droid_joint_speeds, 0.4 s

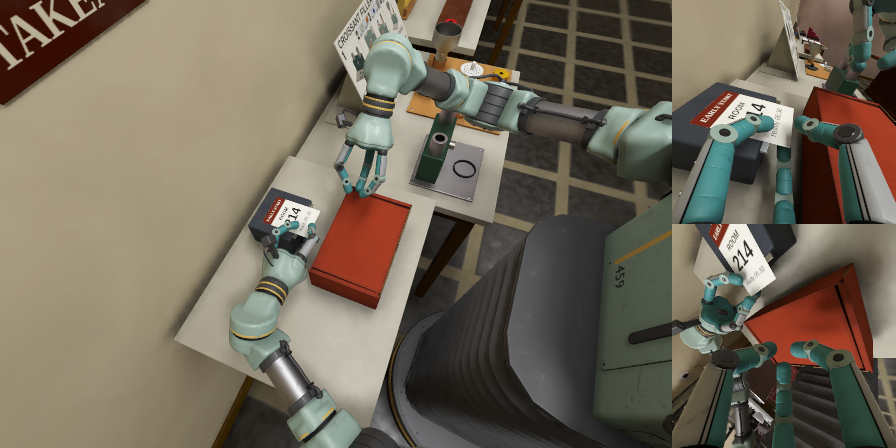R joints 58 32 -39 95 -132 120 -23, 518 -116 969, -4 57 -82, -84 -47 -29, 19, tips 0 -18 147, 15 8 146, -15 9 146. L joints 44 19 -40 66 -90 70 -142, 600 -14 884, 13 -96 -24, -70 -26 67, 28, tips 0 22 146, 19 -11 147, -19 -11 147. Torso joints 355. Base. Camera 376 258 1503, 23 -45 -86, -90 -44 -2

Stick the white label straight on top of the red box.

[0.00, 0.00, 0.00, 0.00, 0.00, 0.00, 0.00, 0.86, 0.000, 0.000, 0.000, 0.000, 0.000, 0.000, 0.000, 0.000, 0.000, 0.00, -0.01, 0.00, -0.03, 0.01, 0.00, -0.04, 0.88, 0.000, -0.010, 0.000, -0.011, 0.009, 0.000, 0.015, 0.009, 0.000, 0.000, 0.000, 0.000, 0.000]
